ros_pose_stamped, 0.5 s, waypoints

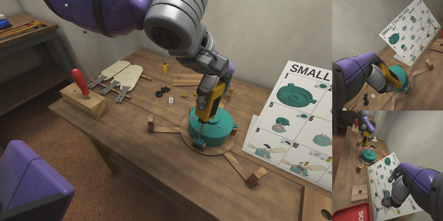R 463 -332 322, 0 0 -100, 61 79 0, 16, tips 17 25 106, 17 69 108, 6 44 74, -10 40 66. L 454 103 227, -1 -1 -100, -94 35 1, 36, tips 15 -20 125, 20 -71 126, 4 -71 125, -12 -67 122. Base. Head 32 47. Camera 161 43 490, 58 36 -73, 53 -85 0
right_pose: {position: {x: 0.4627, y: -0.3317, z: 0.3216}, orientation: {x: 0.322, y: 0.947, z: 0.001, w: 0.001}}
right_gripper: {position: 0.0158}
right_thumb: {thumb_x: 0.0167, thumb_y: 0.0253, thumb_z: 0.1062}
right_index: {index_x: 0.0173, index_y: 0.0687, index_z: 0.1079}
right_middle: {middle_x: 0.0063, middle_y: 0.0435, middle_z: 0.0740}
right_ring: {ring_x: -0.0099, ring_y: 0.0405, ring_z: 0.0660}
left_pose: {position: {x: 0.4536, y: 0.1030, z: 0.2271}, orientation: {x: 0.569, y: -0.823, z: 0.001, w: 0.009}}
left_gripper: {position: 0.0363}
left_thumb: {thumb_x: 0.0151, thumb_y: -0.0195, thumb_z: 0.1246}
left_index: {index_x: 0.0201, index_y: -0.0707, index_z: 0.1256}
left_middle: {middle_x: 0.0036, middle_y: -0.0710, middle_z: 0.1254}
left_ring: {ring_x: -0.0124, ring_y: -0.0670, ring_z: 0.1219}
base: {forward: 0.0000, left: 0.0000, turn_left: 0.000}
head: {pan: 0.564, tilt: 0.819}

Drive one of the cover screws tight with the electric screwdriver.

right_pose: {position: {x: 0.4628, y: -0.3318, z: 0.3216}, orientation: {x: 0.322, y: 0.947, z: 0.001, w: 0.001}}
right_gripper: {position: 0.0161}
right_thumb: {thumb_x: 0.0166, thumb_y: 0.0253, thumb_z: 0.1061}
right_index: {index_x: 0.0173, index_y: 0.0686, index_z: 0.1079}
right_middle: {middle_x: 0.0063, middle_y: 0.0431, middle_z: 0.0736}
right_ring: {ring_x: -0.0099, ring_y: 0.0405, ring_z: 0.0661}
left_pose: {position: {x: 0.4536, y: 0.0970, z: 0.2165}, orientation: {x: 0.510, y: -0.860, z: -0.001, w: 0.009}}
left_gripper: {position: 0.0212}
left_thumb: {thumb_x: 0.0171, thumb_y: -0.0485, thumb_z: 0.1166}
left_index: {index_x: 0.0200, index_y: -0.0550, index_z: 0.1216}
left_middle: {middle_x: 0.0041, middle_y: -0.0616, middle_z: 0.1223}
left_ring: {ring_x: -0.0114, ring_y: -0.0640, ring_z: 0.1209}
base: {forward: 0.0002, left: 0.0001, turn_left: 0.000}
